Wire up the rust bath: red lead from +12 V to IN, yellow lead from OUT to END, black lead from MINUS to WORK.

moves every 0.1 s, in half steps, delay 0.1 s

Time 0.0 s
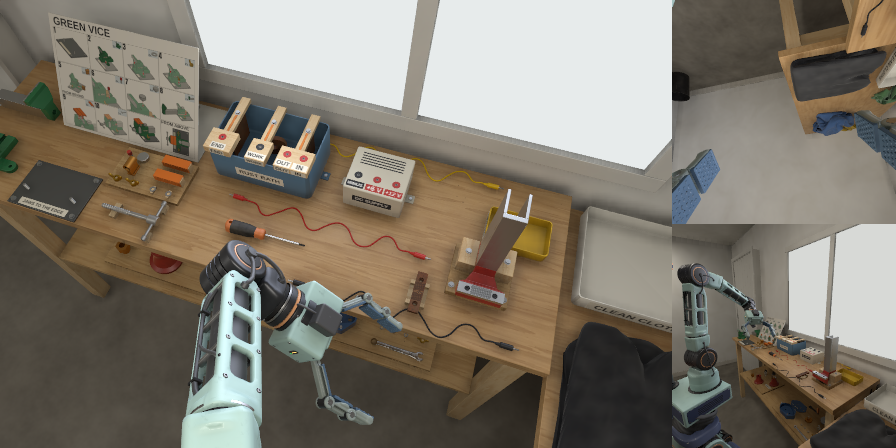C560 R510691292574558466535510593138e471617235

hold
B502502498
B508506494
B517511487
B526517481
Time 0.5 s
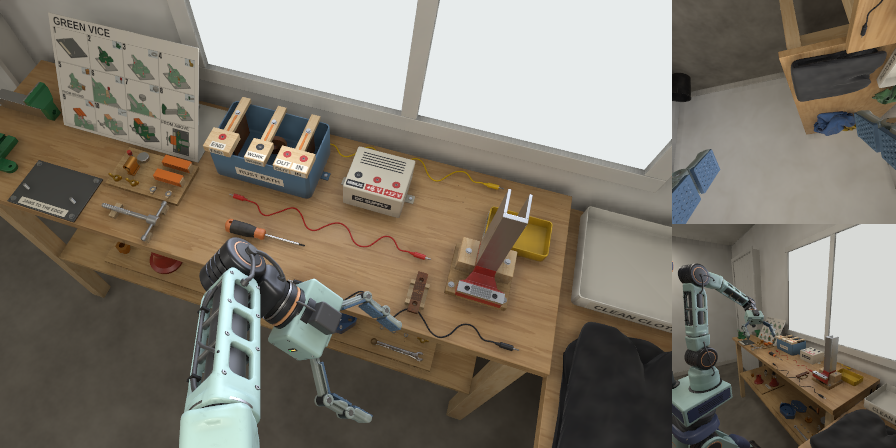C560 R510691293573559465537509593138e470617236

B534522475
B540526470
B546529465
B550532462
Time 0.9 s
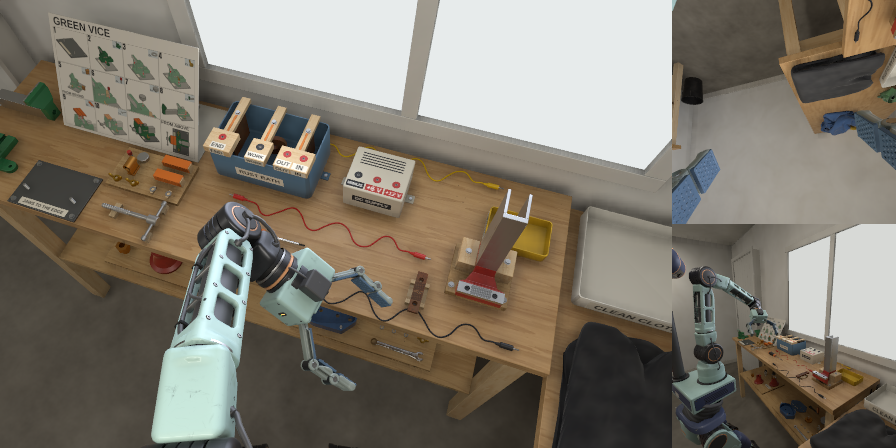C560 R505691305570559459544510589138e462617250

B553533461
B553533461
B553534460
B552533460
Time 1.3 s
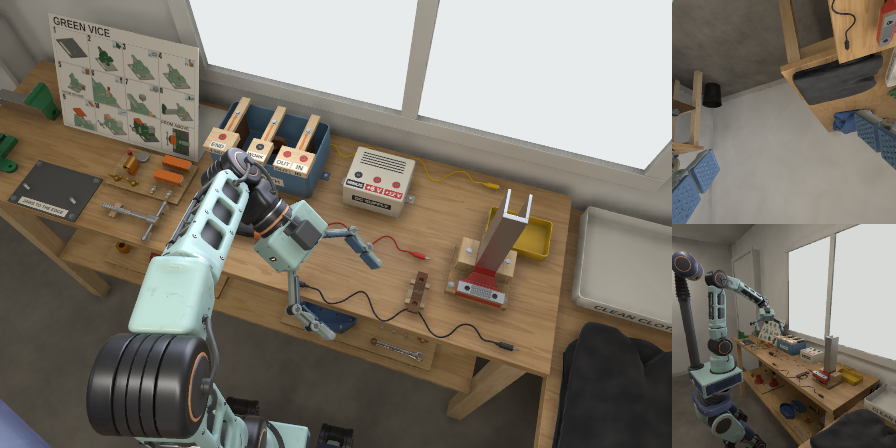C560 R500691326564558450556510583138e448617279

B548530464
B544528467
B538525471
B531521476
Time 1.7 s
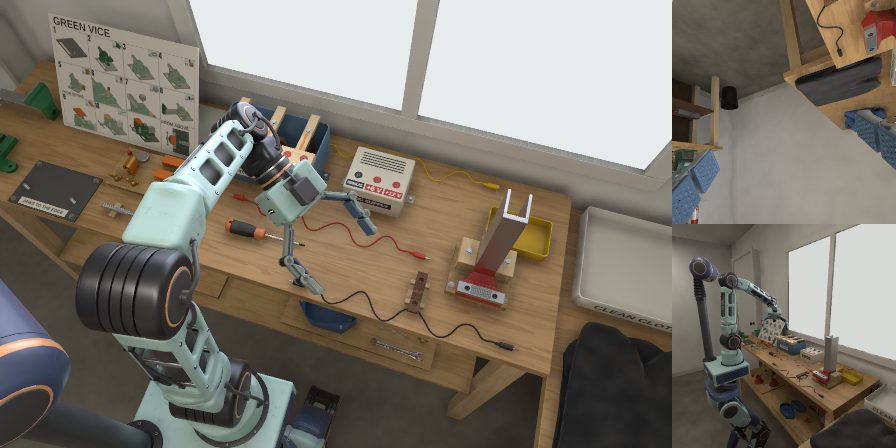C560 R498691341559558444563510577138e443617296

B524516481
B516510488
B507504495
hold
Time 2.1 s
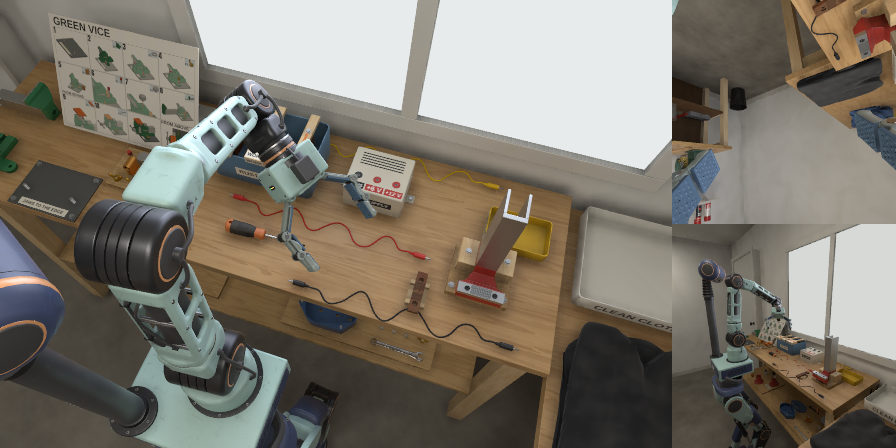C560 R497691349556558441567510574138e440617309

hold
hold
hold
hold
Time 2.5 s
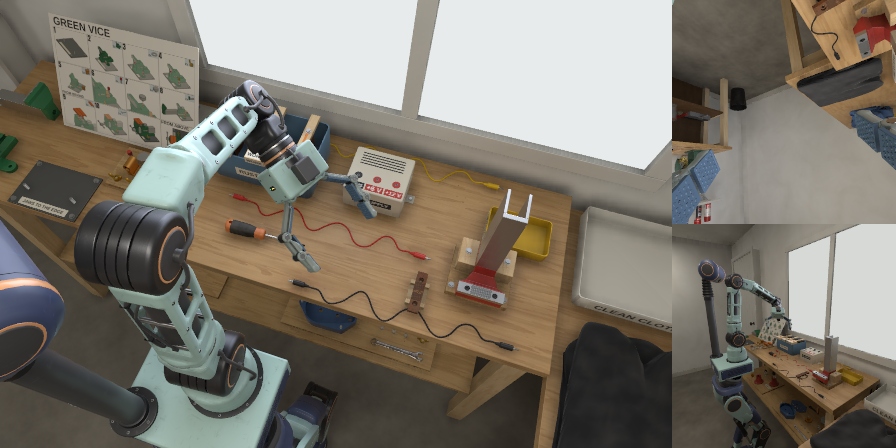C560 R497691348556558442567510574138e440617309

R495504504502506499487
R488510510503516497474
R477518519505528496500
R469524525506538495473
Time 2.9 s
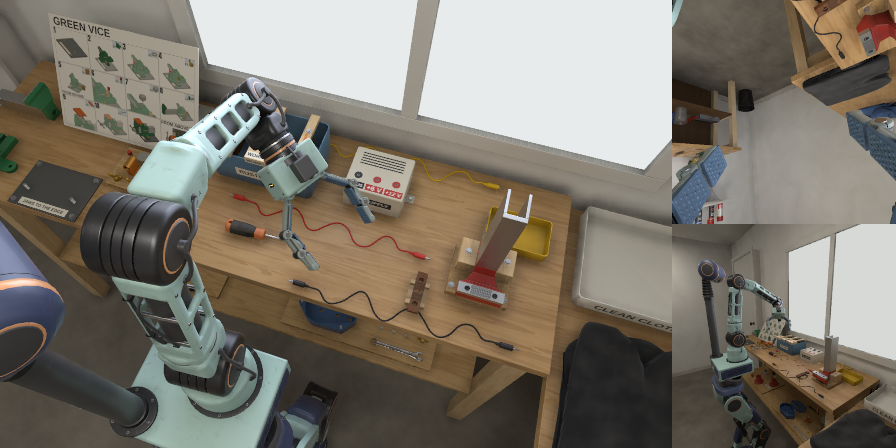C560 R495693349552559438572507569120e441618312

R463532533509548492500
R456538538511556491487
R455540539511560491500
R455542539512560490481
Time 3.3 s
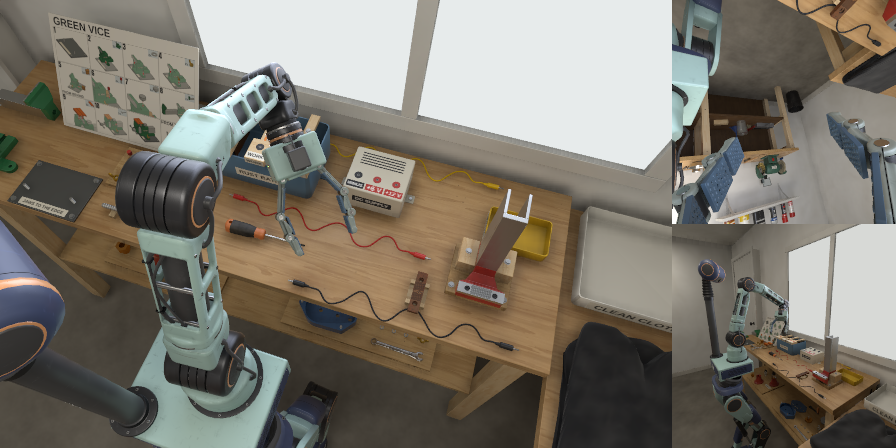C560 R486700357530561426593499537089e445621328

R455544539515558490500
R455544539515556490480
R454544542515558490500
R456544544514558491480
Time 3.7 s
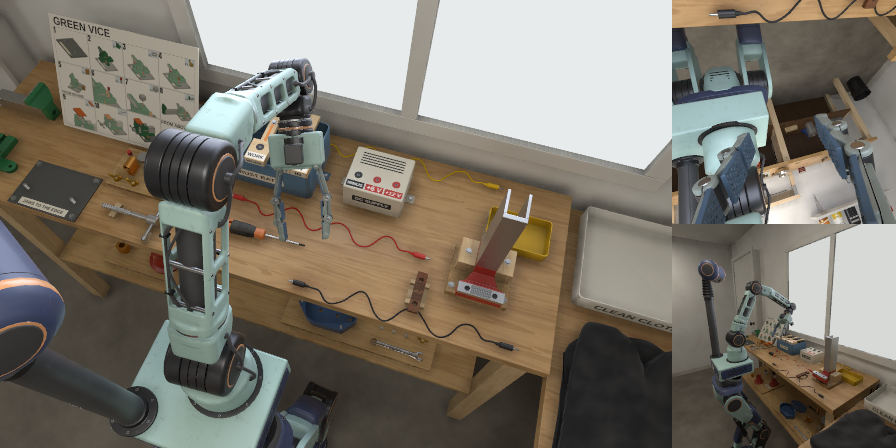C560 R475711367499568426599488488061e450627342

R456546544514560491500
R456548544515560490481
R457546545515560490500
R457546545515558490491
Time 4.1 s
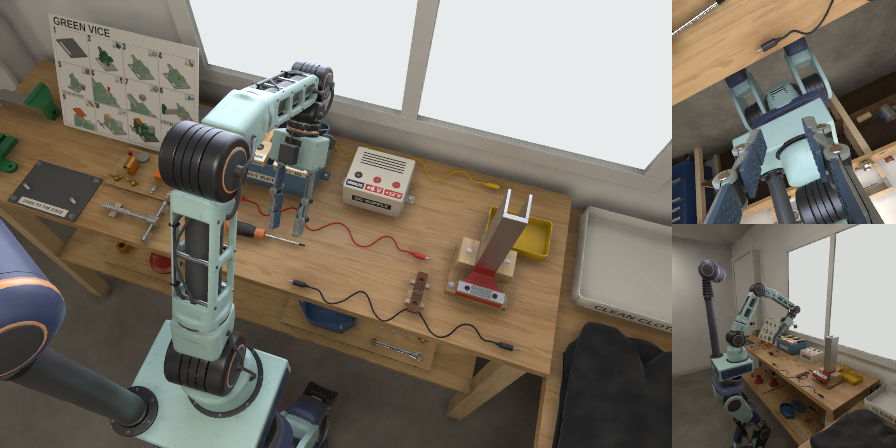C560 R467719375477574437586485451038e452629346

R457548548514560491500
R458548547514560491500
R460548549512560490500
R461546550512558490500
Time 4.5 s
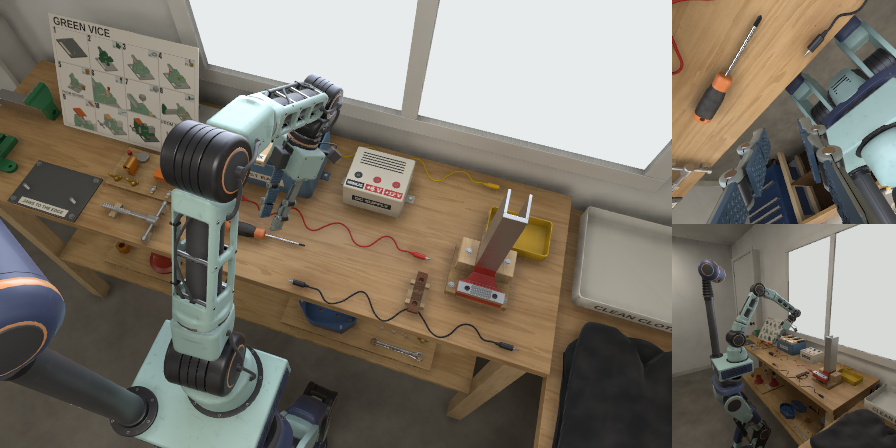C560 R458730386459582459554486417035e452630346

R459546551512558493500
R462546552512558493500
R465544552511560491500
R463544553509560492500
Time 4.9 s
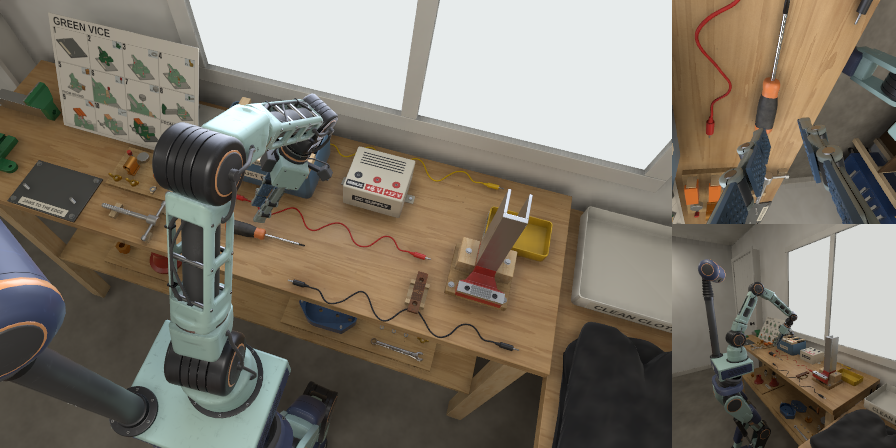C560 R450740397452587486513491401035e451628344

R463544556509560492500
R466544556509558492500
R468540552508554494500
R474532544506546495500
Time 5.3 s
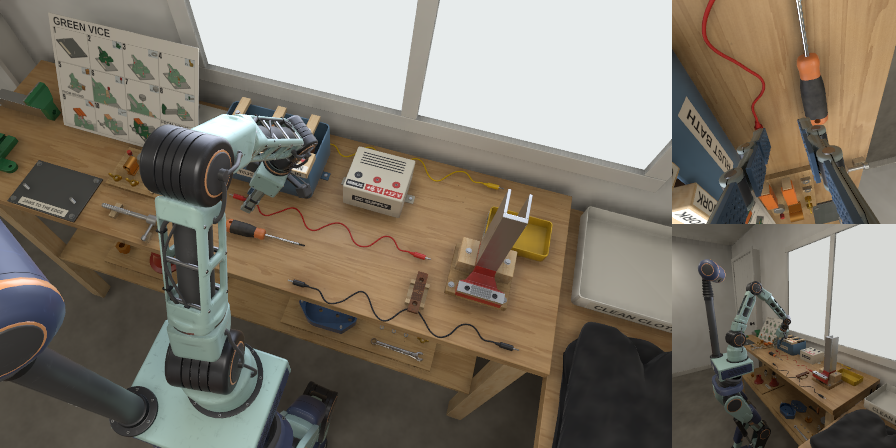C560 R442750409456589512468497405035e447627343

R483522532503532495500
R488512520503520497500
R495506509502510499500
hold
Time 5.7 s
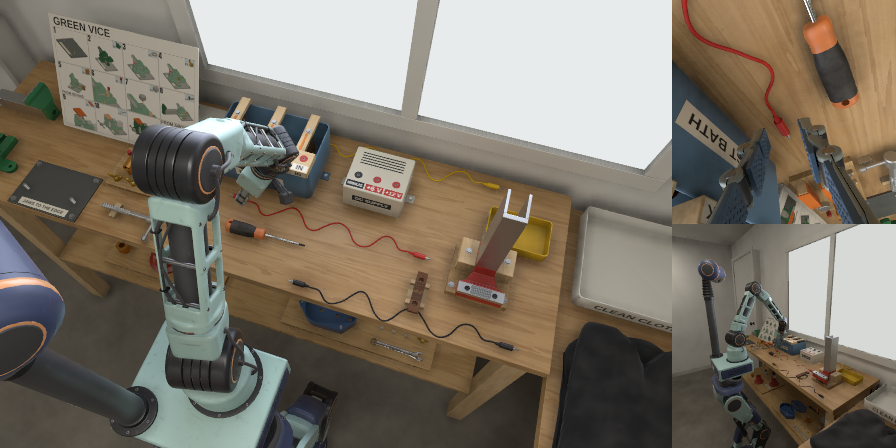C560 R438754416462590522448500414035e444627343

hold
R494506508500498500490
R485514517
R478526523500498500500
